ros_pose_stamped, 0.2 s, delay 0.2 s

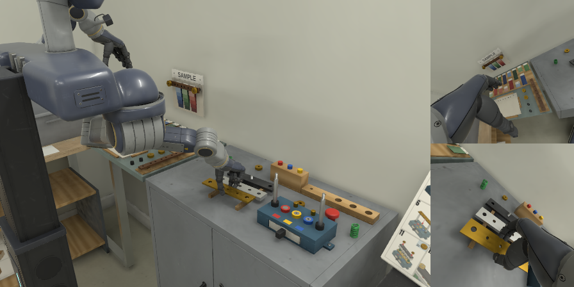R 448 -99 948, 0 0 -100, 99 12 0, 34, tips 15 22 124, 24 71 125, 6 71 125, -9 41 57, -21 40 52. L 323 331 1303, 0 -1 -100, -97 -26 0, 96, tips 15 12 123, 21 -106 124, 4 -106 125, -13 -107 122, -28 -104 102. Base. Camera -253 -840 1555, 60 69 -40, 75 -67 -2
right_pose: {position: {x: 0.4478, y: -0.0988, z: 0.9481}, orientation: {x: -0.662, y: -0.750, z: -0.001, w: 0.001}}
right_gripper: {position: 0.0338}
right_thumb: {thumb_x: 0.0154, thumb_y: 0.0221, thumb_z: 0.1244}
right_index: {index_x: 0.0240, index_y: 0.0709, index_z: 0.1252}
right_middle: {middle_x: 0.0064, middle_y: 0.0711, middle_z: 0.1252}
right_ring: {ring_x: -0.0094, ring_y: 0.0410, ring_z: 0.0569}
right_little: {little_x: -0.0211, little_y: 0.0404, little_z: 0.0521}
left_pose: {position: {x: 0.3229, y: 0.3306, z: 1.3028}, orientation: {x: 0.794, y: -0.608, z: 0.001, w: 0.003}}
left_gripper: {position: 0.0960}
left_thumb: {thumb_x: 0.0150, thumb_y: 0.0120, thumb_z: 0.1231}
left_index: {index_x: 0.0211, index_y: -0.1057, index_z: 0.1242}
left_middle: {middle_x: 0.0040, middle_y: -0.1062, middle_z: 0.1253}
left_ring: {ring_x: -0.0125, ring_y: -0.1069, ring_z: 0.1215}
left_little: {little_x: -0.0281, little_y: -0.1044, little_z: 0.1022}
base: {forward: 0.0000, left: 0.0000, turn_left: 0.000}

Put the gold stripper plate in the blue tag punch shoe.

right_pose: {position: {x: 0.4492, y: -0.1084, z: 1.0373}, orientation: {x: -0.665, y: -0.747, z: 0.000, w: 0.000}}
right_gripper: {position: 0.0189}
right_thumb: {thumb_x: 0.0184, thumb_y: 0.0571, thumb_z: 0.1114}
right_index: {index_x: 0.0218, index_y: 0.0523, index_z: 0.1200}
right_middle: {middle_x: 0.0056, middle_y: 0.0534, middle_z: 0.1182}
right_ring: {ring_x: -0.0100, ring_y: 0.0435, ring_z: 0.0554}
right_little: {little_x: -0.0211, little_y: 0.0413, little_z: 0.0513}
left_pose: {position: {x: 0.3225, y: 0.3309, z: 1.3026}, orientation: {x: 0.794, y: -0.608, z: 0.001, w: 0.003}}
base: {forward: 0.0000, left: -0.0001, turn_left: 0.000}
